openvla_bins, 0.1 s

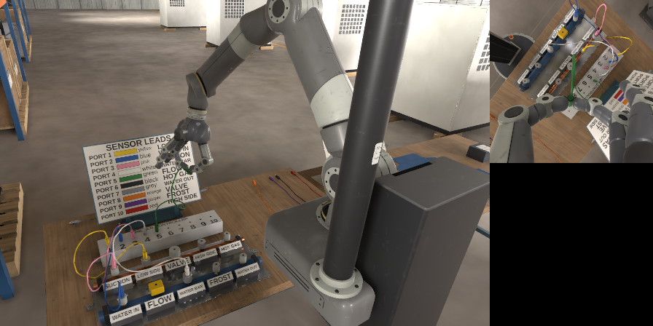R -186 22 1146, -19 94 28, -89 -28 35, 6, tips 0 -17 158, 30 95 176, 0 12 161, -30 108 170. Base. Camera 898, 3 -89 -45

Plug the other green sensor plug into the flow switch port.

118 132 112 120 124 129 0 128 128 128 128 128 128 128 128 128 128 128 128 128 128 128
